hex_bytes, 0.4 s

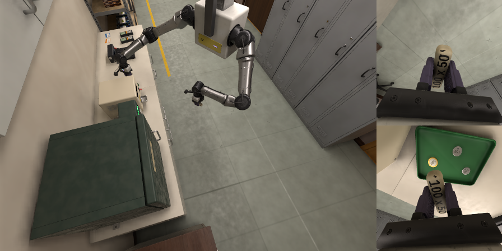R -569 979 1078, 2 100 0, -91 2 41, 23. L 38 1026 793, 0 100 0, 55 0 83, 23. Base. Camera 1161, -3 87 49, 100 4 0

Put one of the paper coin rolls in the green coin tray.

8858BB7E680D8078B8FFF800800800800800800FF6800800800
